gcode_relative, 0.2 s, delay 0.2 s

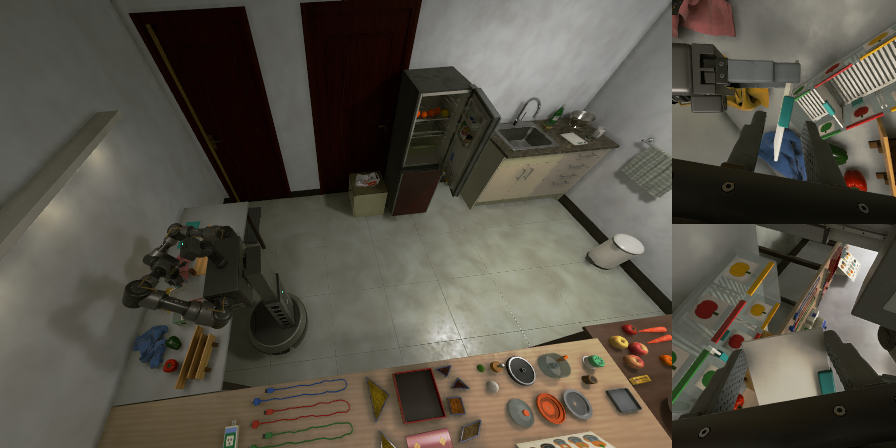R 437 -101 205, -70 61 -38, -57 -15 80, 76. L 424 -74 296, 30 -4 -95, -62 75 -23, 36. Base. Camera -473 749 1702, -11 -60 -79, -98 21 -3

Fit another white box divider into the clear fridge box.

T1 G91 G1 X0.0 Y0.0 Z0.0 A0.0 B0.0 C0.0 S66.3
T2 G91 G1 X4.3 Y0.3 Z-13.1 A0.0 B0.1 C0.5 S36.0
